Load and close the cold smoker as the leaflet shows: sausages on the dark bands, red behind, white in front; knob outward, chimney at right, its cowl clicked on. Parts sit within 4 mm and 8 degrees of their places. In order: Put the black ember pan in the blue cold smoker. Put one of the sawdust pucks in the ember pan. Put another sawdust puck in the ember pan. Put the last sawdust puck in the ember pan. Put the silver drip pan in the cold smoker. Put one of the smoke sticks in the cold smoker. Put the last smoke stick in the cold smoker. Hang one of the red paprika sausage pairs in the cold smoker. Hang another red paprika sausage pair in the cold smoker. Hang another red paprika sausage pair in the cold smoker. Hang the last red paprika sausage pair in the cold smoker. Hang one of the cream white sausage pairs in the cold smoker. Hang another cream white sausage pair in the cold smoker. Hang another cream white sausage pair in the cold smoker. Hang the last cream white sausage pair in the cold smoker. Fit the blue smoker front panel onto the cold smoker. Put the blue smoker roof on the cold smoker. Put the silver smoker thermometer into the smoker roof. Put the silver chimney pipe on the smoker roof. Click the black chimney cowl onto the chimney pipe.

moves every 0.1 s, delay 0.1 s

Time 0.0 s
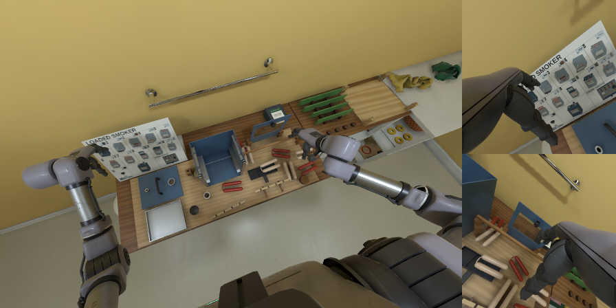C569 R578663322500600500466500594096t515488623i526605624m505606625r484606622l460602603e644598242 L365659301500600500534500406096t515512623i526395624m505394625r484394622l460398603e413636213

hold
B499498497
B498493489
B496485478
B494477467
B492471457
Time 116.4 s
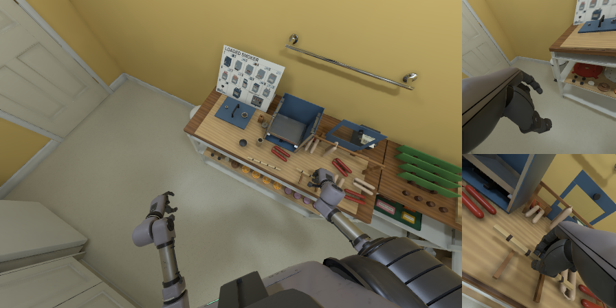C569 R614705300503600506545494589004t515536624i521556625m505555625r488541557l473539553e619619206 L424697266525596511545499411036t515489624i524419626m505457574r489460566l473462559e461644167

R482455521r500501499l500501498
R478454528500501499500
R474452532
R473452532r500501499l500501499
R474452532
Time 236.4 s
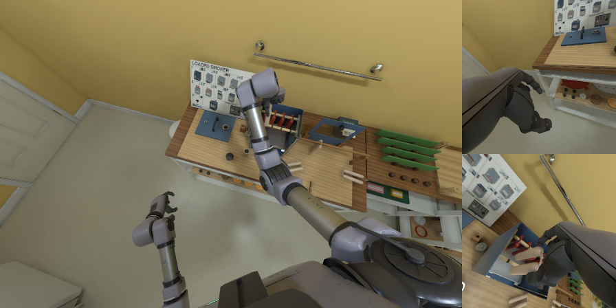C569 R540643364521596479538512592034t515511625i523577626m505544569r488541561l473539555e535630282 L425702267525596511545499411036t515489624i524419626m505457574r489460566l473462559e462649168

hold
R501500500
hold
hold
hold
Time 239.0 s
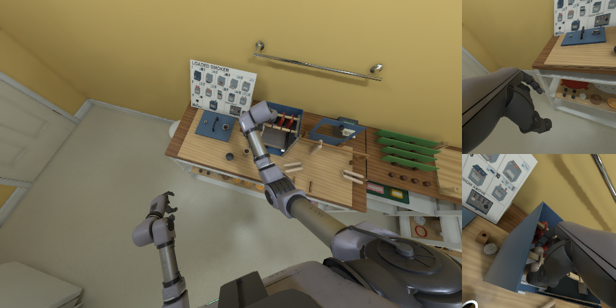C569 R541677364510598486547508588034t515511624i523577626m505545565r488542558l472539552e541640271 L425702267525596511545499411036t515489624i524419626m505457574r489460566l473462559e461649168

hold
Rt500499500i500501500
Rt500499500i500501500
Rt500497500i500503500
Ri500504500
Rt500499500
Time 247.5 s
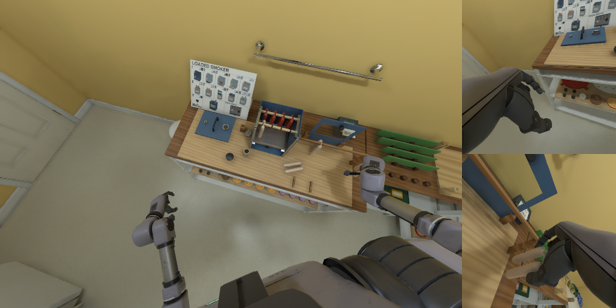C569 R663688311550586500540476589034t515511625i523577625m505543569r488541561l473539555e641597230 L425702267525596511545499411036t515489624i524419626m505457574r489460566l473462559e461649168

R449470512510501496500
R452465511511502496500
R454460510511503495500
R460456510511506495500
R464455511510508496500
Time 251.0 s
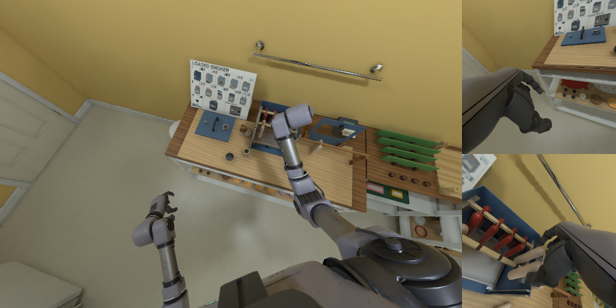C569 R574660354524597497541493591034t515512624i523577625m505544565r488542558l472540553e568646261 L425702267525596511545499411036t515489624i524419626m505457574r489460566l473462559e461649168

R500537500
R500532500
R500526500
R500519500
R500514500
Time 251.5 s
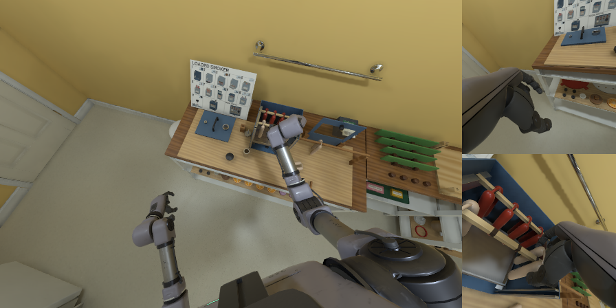C569 R574676354524597497541493591034t515512624i523577625m505544565r488542558l472540552e568648256 L425702267525596511545499411036t515489624i524419626m505457574r489460566l473462559e461649168

R500507500
hold
R500500500
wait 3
Rt501504500i500496500
Rt500499500i500499500
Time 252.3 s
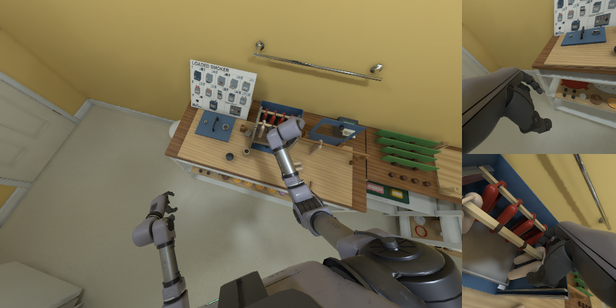C569 R574678354524597497541493591034t515512624i523577625m505544565r488542558l472540552e568648255 L425702267525596511545499411036t515489624i524419626m505457574r489460566l473462559e461649168

Ri500501500
hold
Rt500499500i500501500
Ri500501500
Rt500497500i500503500
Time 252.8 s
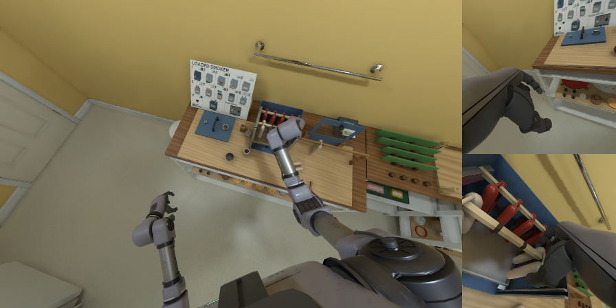C569 R574678354524597497541493591036t515510624i523579626m505544565r488542558l472540552e568648255 L425702267525596511545499411036t515489624i524419626m505457574r489460566l473462559e461649168

Ri500505500m500500502r500499502l500499501
Rt500499500m500499505r500499505l500499504
Rt500501500m500500506r500499505l500498505
R500494499m500500506r500499505l500499504
R499483498m500500504l500499503
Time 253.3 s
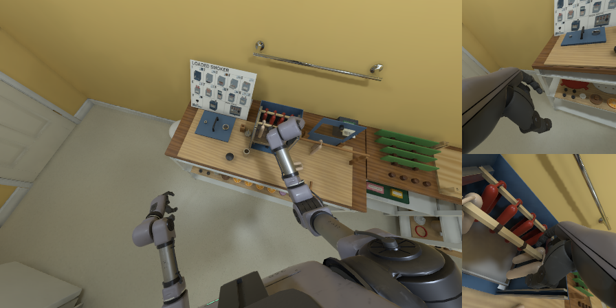C569 R574678354524597497541493591040t515508624i524583626m505543569r489541562l473538556e568648255 L425702267525596511545499411036t515489624i524419626m505457574r489460566l473462559e461649168

R499473498m500500503r500500502
R499469496r500500501
R499466491t500496500i500504500r500500501
R499462483i501505500
R506467477500499501500
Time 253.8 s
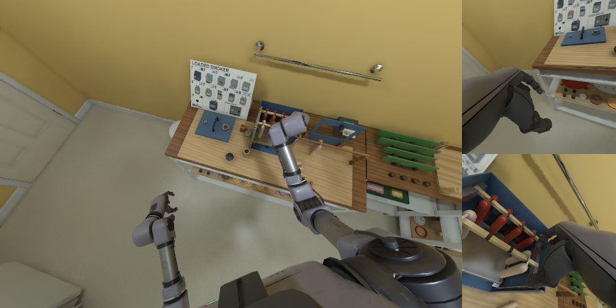C569 R574662351524597497541492591043t515507624i524586626m505544574r489540566l473537559e569648256 L425702267525596511545499411036t515489624i524419626m505457574r489460566l473462559e461649168

R519480472500496503500
R531495470500493505500t500499500
R535508471499492506500
R533519475499492507500
R529527478500492507500
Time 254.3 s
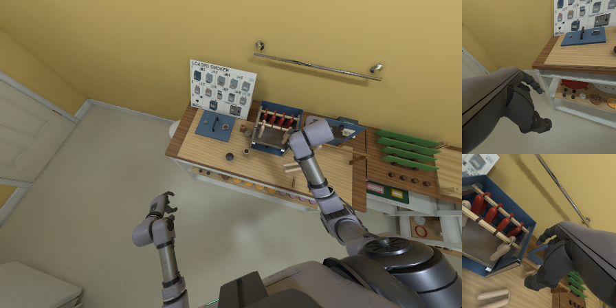C569 R586657337517599500532495594047t515504624i524588626m505544574r489540566l473537559e606638242 L425702267525596511545499411036t515489624i524419626m505457574r489460566l473462559e461649168

R524532481500492507500
R520537483499492508500
R518544486500491508500
R516550488500491508500
R515556488500491509500
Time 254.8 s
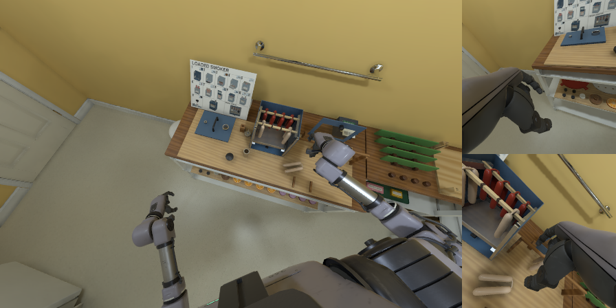C569 R596674329507600501520498598047t515504624i524588626m505544574r489540566l473537559e631616233 L425702267525596511545499411036t515489624i524419626m505457574r489460566l473462559e461649168

R513558490500491508500
R512556492501491507500
R510551493501492507500
R509540495501494506500
R506527497501497503500
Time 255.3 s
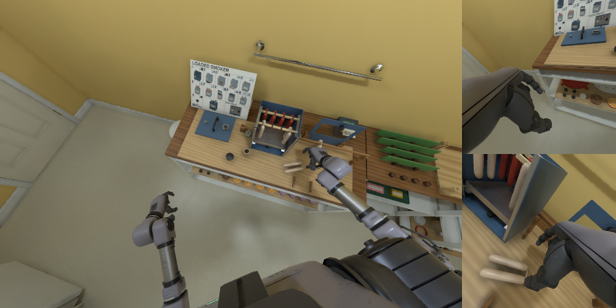C569 R602703323493600500503500600047t515504624i524588626m505544574r489540566l473537559e624624225 L425702267525596511545499411036t515489624i524419626m505457574r489460566l473462559e462649168

R503515498500498501500
R501506499500499501500
hold
hold
hold
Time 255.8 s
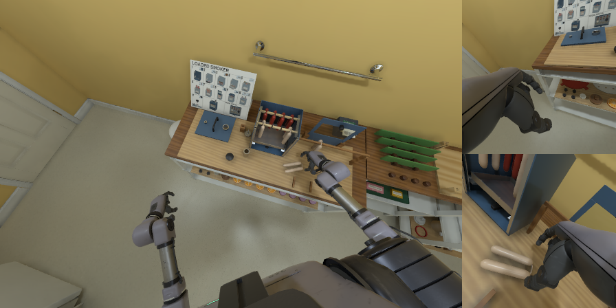C569 R604710323489599501499499600047t515504624i524588626m505544574r489540566l473537559e620628225 L425702267525596511545499411036t515489624i524419626m505457574r489460566l473462559e462649168

hold
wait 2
R500512500
R499523500
R496528500
R497528500t500501500i500498500
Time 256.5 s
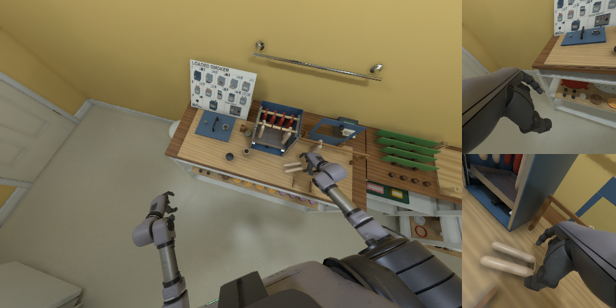C569 R603718323489599501499499600047t515504624i524588626m505544574r489540566l473537559e614633226 L425702267525596511545499411036t515489624i524419626m505457574r489460566l473462559e462649168

R499525500t500505500i500495500
R499520500
R499511500i500496500
R500503500500500499500t500513500i499487499m500500498r500500498l500500499
Rt500499500i500499500m500500501r500500501l500500501
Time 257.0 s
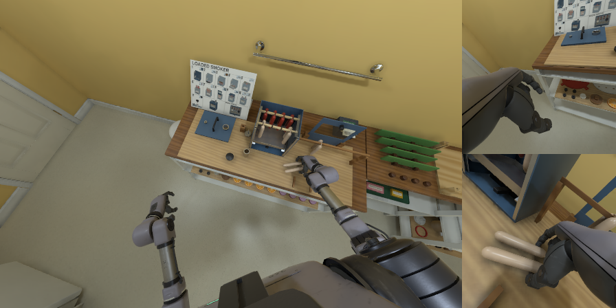C569 R602727323489599501499499600039t515509624i524582625m505544574r489540566l473537559e608638228 L425702267525596511545499411036t515489624i524419626m505457574r489460566l473462559e462649168

Rt500498500i500504500m500500501r500500501l500500501
Rt500499500i500498500m500500501
Rt500504500i499493500m500500498r500500498l500500498
Rm500500497r500500497
Rt500504500m500500497r500500497l500500497
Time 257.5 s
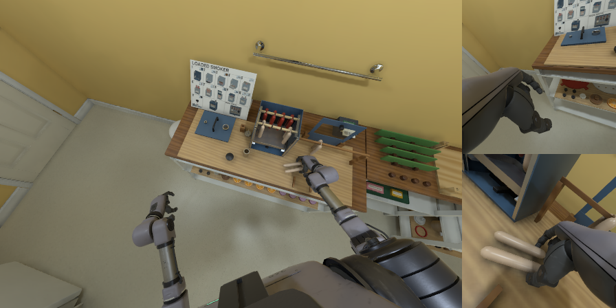C569 R603727323490599501499499600035t515511624i523577626m505544573r489540564l473537558e608638228 L425702267525596511545499411036t515489624i524419626m505457574r489460566l473462559e461649168

Rt501505500i500496500m500500497r500500497
Rm500500497r500501498l500501498
Rr500501498
Rt500505500l500501499
hold
R499499500
R497491500
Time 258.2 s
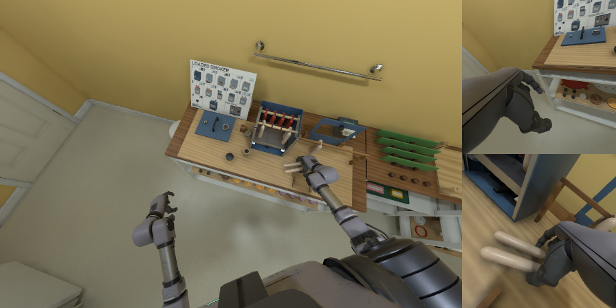C569 R603727322490599501499499600034t515511625i523577626m505544569r488541561l473539555e608638228 L425702267525596511545499411036t515489624i524419626m505457574r489460566l473462559e461649168

R495484499
R496485499500500497500
R496489499501500494500
R493488499502500492500
R492485498503500490500
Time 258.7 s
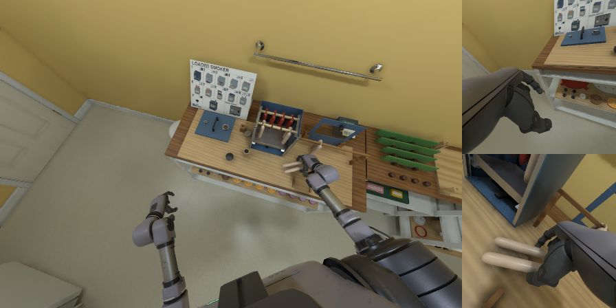C569 R600720322496600502499498600034t514512625i523578626m505544569r488541561l473539555e609637223 L425702267525596511545499411036t515489624i524419626m505457574r489460566l473462559e461649168

R491483498503501488500
R489480498503501487500
R487478498504500486500
R488476498504500485500
R489472498503500486500
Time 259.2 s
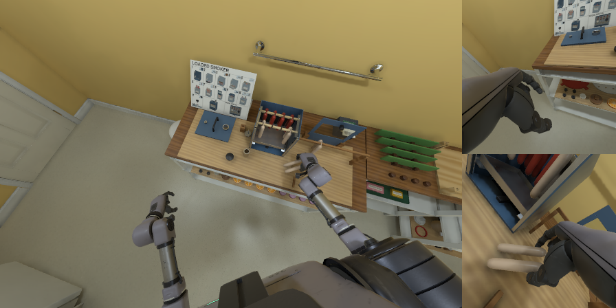C569 R596710321519598508499492600034t514512625i523578626m505544569r488541561l473539555e603640217 L425702267525596511545499411036t515489624i524419626m505457574r489460566l473462559e462649168

R491468499502500489500
R492463499501501494500t502504500i500495499m500500499
R491458498500502498500
R487452496500504499500
R483448494499506498500
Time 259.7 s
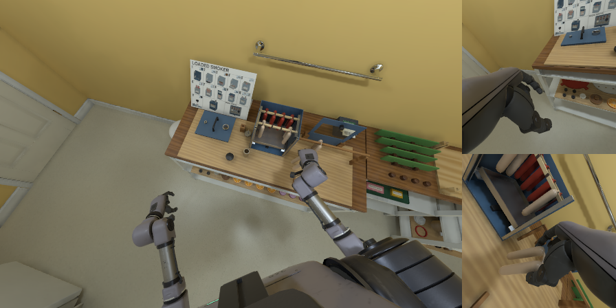C569 R591690320532594510500489599033t516512625i523577626m505544568r488541561l473539555e603640214 L425702267525596511545499411036t515489624i524419626m505457574r489460566l473462559e461649168

R479444493499506498500
R478445494499506498500
R478443495499507498500t499504500
R477443498499507498500
R477446505498508498500
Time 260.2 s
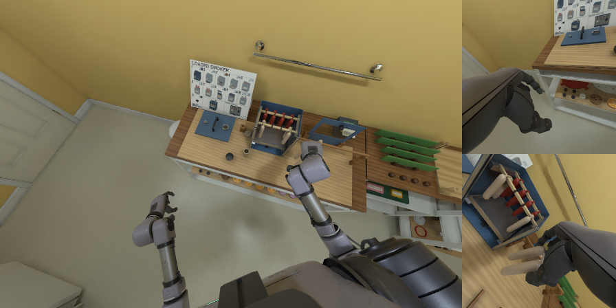C569 R582663317536593506510489599034t516511625i523577626m505544568r488541561l473539555e589646218 L425702267525596511545499411036t515489624i524419626m505457574r489460566l473462559e462649168

R475448515498509497500
R474459531498509497500
R475472544498509497500
R480486554499509497500
R485499557499508497500
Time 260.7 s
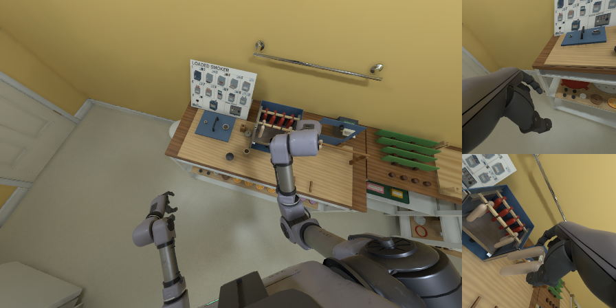C569 R568639331540591497527491596034t514511625i523577625m505544568r488541561l473539555e551649253 L425702267524596511545499411036t515489624i524419626m505457574r489460566l473462559e462649168

R489508555499507497500
R491511550500505498500
R493510538501503499500
R496507526501502500500
R498504513501501500500
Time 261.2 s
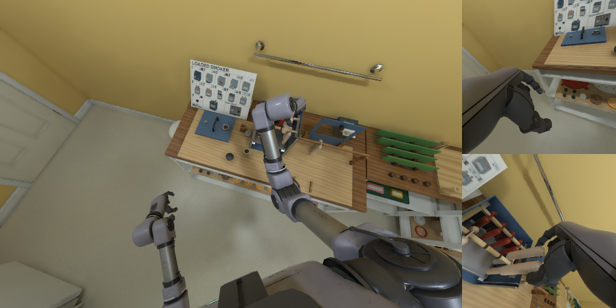C569 R563643355543590491537492593034t514511625i523577625m505544568r488541561l473539555e547641270 L425702267525596511545499411036t515489624i524419626m505457574r489460566l473462559e462649168

hold
hold
hold
hold
hold
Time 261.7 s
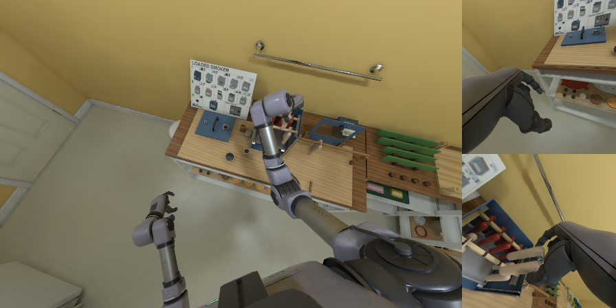C569 R563643357543590491537491592034t514511625i523577625m505544568r488541561l473539555e547641270 L425702267525596511545499411036t515489624i524419626m505457574r489460566l473462559e461649168

hold
R502510501501501501500t502507499i500494499r500500499l500500499
R503522502501502502500t502508499m500501498r500500498l500500498
R503530501500501502500t501508499i499493499r500501498l500501498
R501532501m500500498r500501498
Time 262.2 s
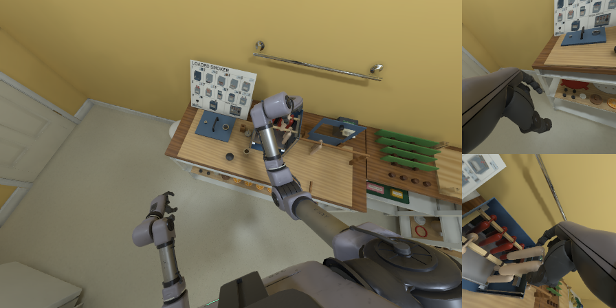C569 R564649357542591491539491592033t515512624i523577625m505544567r488541559l473539554e549643268 L425702267525596511545499411036t515489624i524419626m505457574r489460566l473462559e461649168

R500534500i499492499
R499534499m500500499l500500499
R499534500
R500532500
R500527500
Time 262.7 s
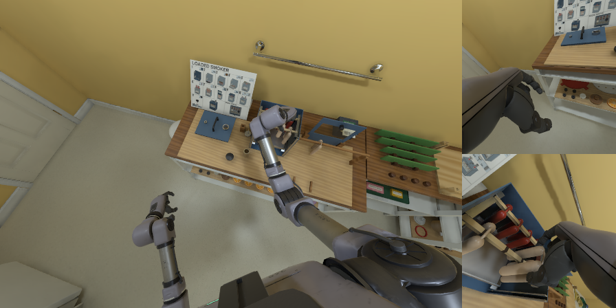C569 R564666358541591491539491592033t515512624i523576625m505544565r488542558l472539552e550645263 L425702267525596511545499411036t515489624i524419626m505457574r489460566l473462559e461649168

R500522499
R500516500
R500512500
R500506500
R500502500
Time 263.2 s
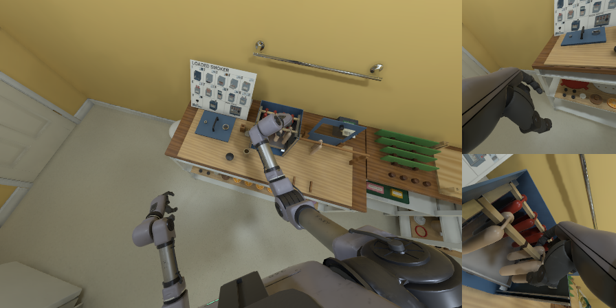C569 R564677357541591491539491592033t515512624i523576625m505544565r488542558l472539552e551646261 L425702267525596511545499411036t515489624i524419626m505457574r489460566l473462559e462649168

hold
hold
Rt501504500i500496500
R500500500t501500500i500499500
Rt500499500i500501500
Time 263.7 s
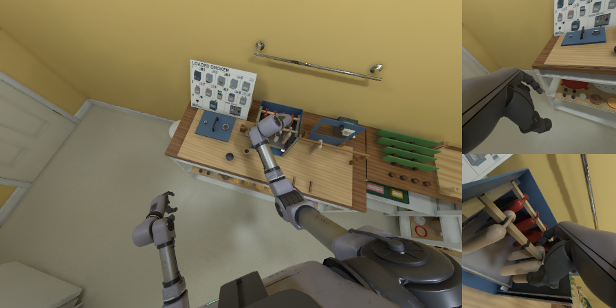C569 R564677358541591491539491592034t515512624i523577626m505544565r488542558l472539552e551646261 L425702267525596511545499411036t515489624i524419626m505457574r489460566l473462559e461649168

hold
Rt499499500i500501500
Ri500501500
Rt500497500i500503500
Rt500498500i500505500m500499503r500499503l500499502
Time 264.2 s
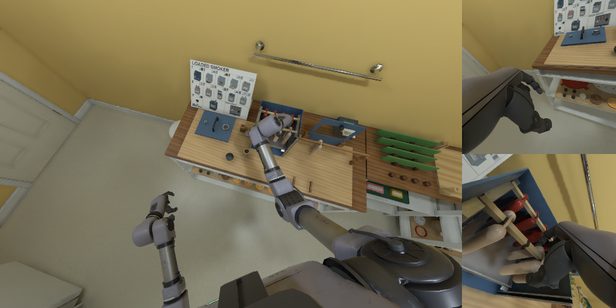C569 R564677358541591491539491592036t515510624i523579626m505544565r488542558l472539552e551646261 L425702267525596511545499411036t515489624i524419626m505457574r489460566l473462559e461649168

Rt500499500m500499506r500499505l500499504
Rt500501500m500500506r500499505l500499505
R500493499m500500505r500499505l500499505
R500482499m500500503
R499472498m500500502
